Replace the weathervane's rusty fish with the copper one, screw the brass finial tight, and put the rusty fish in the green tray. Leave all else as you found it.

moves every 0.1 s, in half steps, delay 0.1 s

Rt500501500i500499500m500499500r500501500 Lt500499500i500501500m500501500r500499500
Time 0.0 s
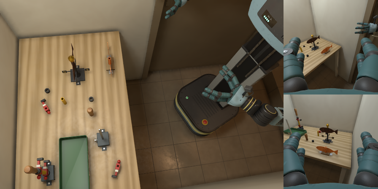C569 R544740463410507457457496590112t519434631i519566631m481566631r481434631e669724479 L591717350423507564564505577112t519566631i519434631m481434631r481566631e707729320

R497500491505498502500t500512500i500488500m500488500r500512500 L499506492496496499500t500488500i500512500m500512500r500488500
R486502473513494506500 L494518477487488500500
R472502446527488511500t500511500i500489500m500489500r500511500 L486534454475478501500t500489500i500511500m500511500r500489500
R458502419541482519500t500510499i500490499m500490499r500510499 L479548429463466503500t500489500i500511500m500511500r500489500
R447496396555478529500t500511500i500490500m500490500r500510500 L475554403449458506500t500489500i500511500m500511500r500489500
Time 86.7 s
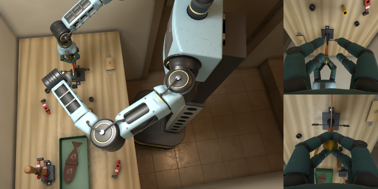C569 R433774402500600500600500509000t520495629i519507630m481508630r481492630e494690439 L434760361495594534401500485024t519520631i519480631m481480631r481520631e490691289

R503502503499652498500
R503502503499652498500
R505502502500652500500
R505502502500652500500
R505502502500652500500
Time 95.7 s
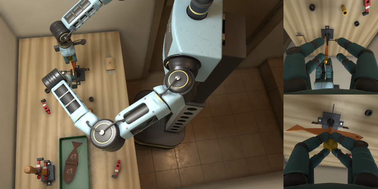C569 R433774402500600500520500402000t519492630i519508630m481509630r481491631e494690439 L434760361495594534401500485024t519520631i519480631m481480631r481520631e490691289

R505500502499650498500i500499500
R505500502499610498500t499500500r500502499
hold
Rm500499500r500501500
Rt500499500i500499500
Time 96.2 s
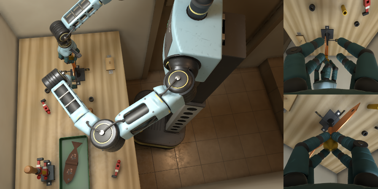C569 R433774402500600500436500423001t519492630i519508631m481510631r481491630e494690439 L434760361495594534401500485024t519520631i519480631m481480631r481520631e490691289

hold
hold
R505500502500488500500i500500499
R505500502500472500500t499497501i500503500m500502500r500497500
R505500502500430500500t499493501i500507500m500506500r500494500
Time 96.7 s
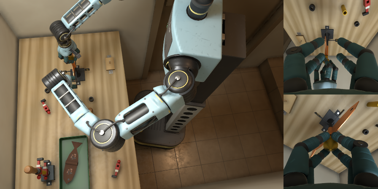C569 R433774402500600500438500422003t519491630i519509630m481510631r481490631e494690439 L434760361495594534401500485024t519520631i519480631m481480631r481520631e490691289

R504498501500390500500t499493501i500507501m500507501r500493501
R504498501501360502500t500494500i500507500m500507500r500494500
R504498501501348502500i500504500
R503498503501344502500t500499500i500502500m500502500
R503498503500342500500
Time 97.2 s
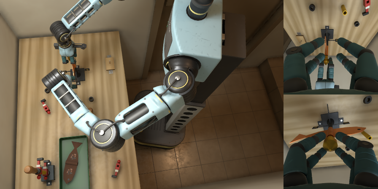C569 R433774402500600500523500403018t519483631i519517631m481517631r481483631e494690439 L434760361495594534401500485024t519520631i519480631m481480631r481520631e490691289

R503498503500342500500
R505498502500342500500m500499500
R505498502500342500500
R505498502500342500500i500499500
R505498502500342500500
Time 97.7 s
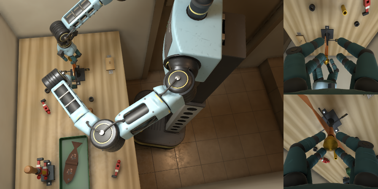C569 R433774402500600500595500467018t518483631i519517631m481517631r481483631e494691439 L434760361495594534401500485024t519520631i519480631m481480631r481520631e490691289

R505498502501342502500
R503498503499342503500
R503498503498342501500
R503498503500344500500
R504498501500344500500
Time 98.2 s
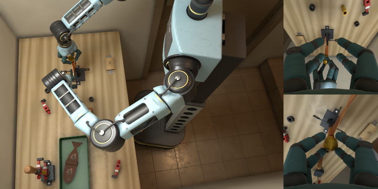C569 R433774402500600500571500570017t518483631i519517631m481517631r481483631e494691440 L434760361495594534401500485024t519520631i519480631m481480631r481520631e490691289

R504498501501342502500
R504498501501342502500
R503498503501342502500
R503498503500342500500
R503498503500342500500
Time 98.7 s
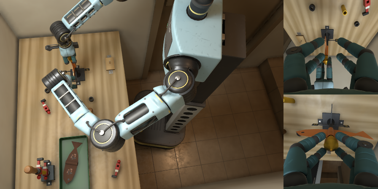C569 R433774402500600500468500595017t518483631i519517631m481517631r481483631e495692440 L434760361495594534401500485024t519520631i519480631m481480631r481520631e490691289

R505498502500342500500
R505498502500342500500
R505498502500342500500
R505498502500344500500
R503498503500352500500
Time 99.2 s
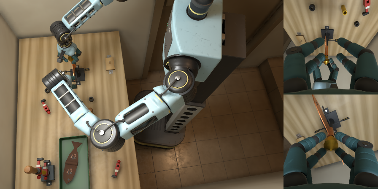C569 R433774402500600500401500513017t518483631i519516631m481517631r481483631e495692440 L434760361495594534401500485024t519520631i519480631m481480631r481520631e490691289

R503498503500392500500
hold
R504498501500476500500
hold
hold
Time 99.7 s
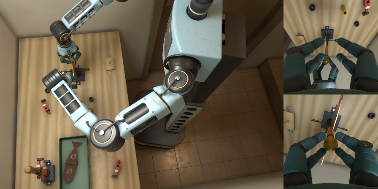C569 R433774402500600500410500456017t518483631i519516631m481517631r481483631e495692440 L434760361495594534401500485024t519520631i519480631m481480631r481520631e490691289

hold
R505498502500512500500t500505500i500495500m500495500r500504500
R505498502500528500500
R505498502498570501500t500505500r500504500e499496496
R505498502498610501500t500503500i500497500m500497500r500504500
R504498505500638500500t500501499i500498499m500497499r500501499
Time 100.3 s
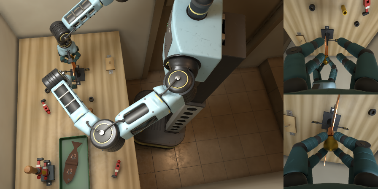C569 R433774402500600500405500470009t518488631i519512631m481513631r481486631e495692440 L434760361495594534401500485024t519520631i519480631m481480631r481520631e490691289

R505498502499652498500t500505498i500492497m500490496r500508497
R505498502500656500500t500510495i500485493m500484492r500514493
R505498502500658500500t500511495i500483492m500482491r500516492
R505498502500658500500t500510495i500484492m500482491r500515493
R505496502500658500500m500483492
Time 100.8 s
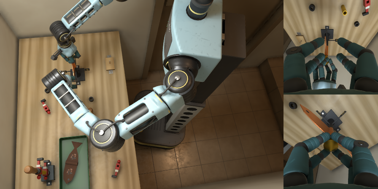C569 R433774402500600500425500566000t519492629i519508629m481509630r481491629e495691440 L434760361495594534401500485024t519520631i519480631m481480631r481520631e490691289

R505496502500658500500
R505496502500658500500
R505496502500658500500
R505496502500656500500
R504496501500656500500
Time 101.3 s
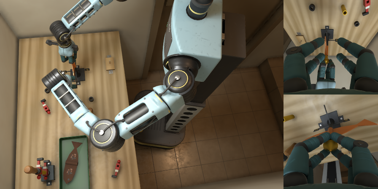C569 R433774402500600500526500596000t519493629i519507629m481508629r481491629e495691440 L434760361495594534401500485024t519520631i519480631m481480631r481520631e490691289

R504496501500658500500
R504496501500658500500
R504496501500658500500e499494492
R504496501500658500500
R504496501500658500500
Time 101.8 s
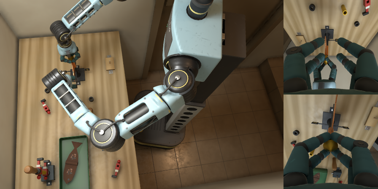C569 R433774402500600499598500519000t519493629i519507629m481508630r481491629e495691440 L434760361495594534401500485024t519520631i519480631m481480631r481520631e490691289

R504496501499658498500
R505496502499658498500
R505496502499658498500
R505496502500658500500
R505496502500658500500
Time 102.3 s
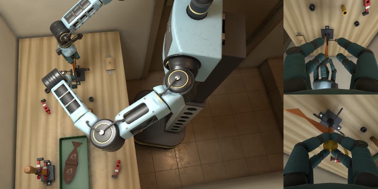C569 R433774402500600499561499421000t519493629i519507629m481508630r481491629e494690439 L434760361495594534401500485024t519520631i519480631m481480631r481520631e490691289

R505496502500658500500
R503494503499658498500
R505494502499650498500
R505496502500608500500
R505496502500560500500
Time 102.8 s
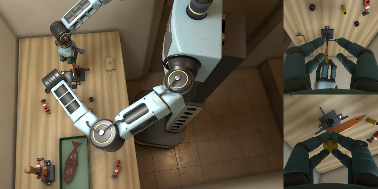C569 R433774402500600499456500410000t519493629i519507629m481508630r481491629e494690439 L434760361495594534401500485024t519520631i519480631m481480631r481520631e490691289

hold
Rt499504499i500491496m500490496r500509497
hold
Rr500509496
Rt500504499i500493497m500491496r500508497
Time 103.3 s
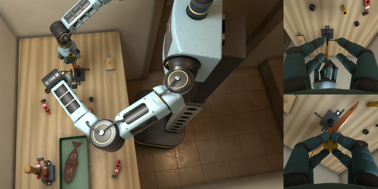C569 R433774402500600500435500424000t519492629i519507630m481509630r481491630e494690439 L434760361495594534401500485024t519520631i519480631m481480631r481520631e490691289

R505496502500498500500t500499500i500499499m500498498r500502499
R505496502500496500500t500493501i500507501m500505500r500495501
R505496502500494500500t499491501i500509501m500508501r500493501
R505496502500494500500t499491501i500510501m500508501r500492501
R505498502500492500500i500508501m500507501r500493501
R505498502500486500500t500498501i500503501m500503501r500497501
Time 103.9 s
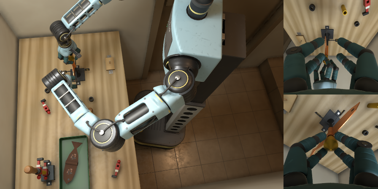C569 R433774402500600500437500422016t518483631i519516631m481516631r481484631e494689439 L434760361495594534401500485024t519520631i519480631m481480631r481520631e490691289

R503498503500474500500m500500501r500500501
R503498503500446500500t500501500i500499500m500499500r500501500
R503498503498408501500
R505498502498374501500
R505498502499356503500i500499500
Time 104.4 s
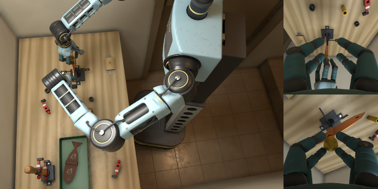C569 R433774402500600500468500405018t518483631i519518631m481517631r481483631e494690439 L434760361495594534401500485024t519520631i519480631m481480631r481520631e490691289

R505498502501348502500
R504498501501346502500
R504498501500344500500
R504498501500344500500
R503498503500344500500
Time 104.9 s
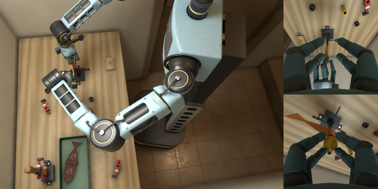C569 R433774402500600500576499435018t518483631i519517631m481517631r481483631e494690439 L434760361495594534401500485024t519520631i519480631m481480631r481520631e490691289

R503498503501346502500
R503498503499346503500
R505498502498346501500
R505498502500344500500
R505498502501344502500
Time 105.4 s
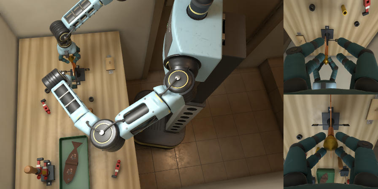C569 R433774402500600499596500526018t518483631i519517631m481517631r481483631e494691440 L434760361495594534401500485024t519520631i519480631m481480631r481520631e490691289

R505498502501344502500
R503498503498344501500
R505498502498344501500
R503498503498344501500
R503498503501344502500
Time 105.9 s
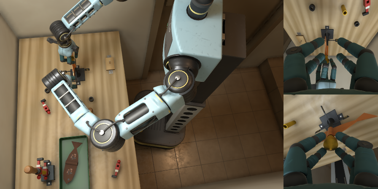C569 R433774402500600499520500598018t518483631i519517631m481517631r481483631e495691440 L434760361495594534401500485024t519520631i519480631m481480631r481520631e490691289

R503498501501346502500
R504498501501346502500
R504498501498346501500
R505498502498344501500
R505498502500344500500
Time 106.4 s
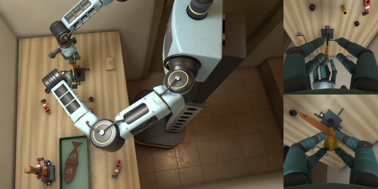C569 R433774402500600500416500554018t518483631i519517631m481517631r481483631e495692440 L434760361495594534401500485024t519520631i519480631m481480631r481520631e490691289

R505498502500344500500
R505498502500344500500
R503498503500370500500
R503498503500418500500
hold
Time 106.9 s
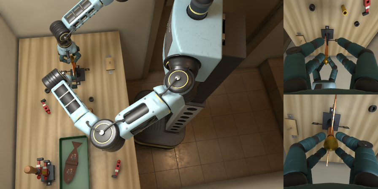C569 R433774402500600500406500465018t518483631i519517631m481517631r481483631e495692440 L434760361495594534401500485024t519520631i519480631m481480631r481520631e490691289

hold
hold
hold
R505498502501510502500t500504500i500494500m500495500r500505500
R505498502499528503500
R505498502499570503500t500504500m500495500
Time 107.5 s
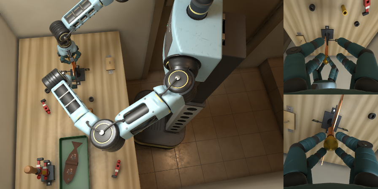C569 R433774402500600500409500459014t518485631i519515631m481515631r481485631e495692440 L434760361495594534401500485024t519520631i519480631m481480631r481520631e490691289

R504498501498610501500t500501500i500498499m500498499r500501499
R505500502500640500500t500503498i500493497m500494497r500506497e498496490
R505500502499652498500t500508497i500487494m500487494r500512495
R505498502500656500500t500511495i500482491m500481491r500518492
R505496502500656500500
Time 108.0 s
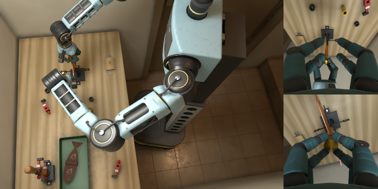C569 R433774402500600500404500528003t518489630i519509630m481511630r481490629e495691440 L434760361495594534401500485024t519520631i519480631m481480631r481520631e490691289

R505496502498658501500t500508497
R505496502498658501500r500515493
R505496502498658501500t500508497
R505496502500658500500i500485493m500484493
R505496502500658500500
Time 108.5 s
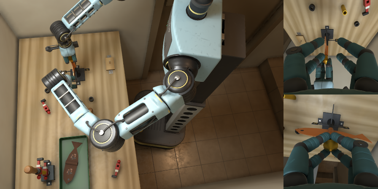C569 R433774402500600499482500598000t519492629i519507629m481509629r481492629e494691440 L434760361495594534401500485024t519520631i519480631m481480631r481520631e490691289

R506496500500658500500
R504496501500658500500
R504496501500658500500
R504496501500658500500t499506498i500487494m500486494r500514494
R504496501500658500500t499505498i500488494m500487494r500513494
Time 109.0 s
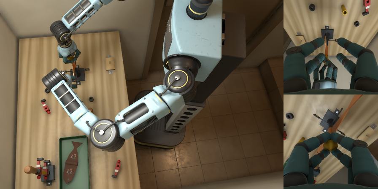C569 R433774402500600500580500559000t519493629i519506629m481508630r481491629e494691440 L434760361495594534401500485024t519520631i519480631m481480631r481520631e490691289

R504498501500658500500i500489494m500488494
R504498501498658501500t499504498i500490495m500489495r500511495
R504498501498658501500i500491496m500490496r500510496
R504498501498658501500t499503499i500492496m500491496
R503498501499658498500r500509496
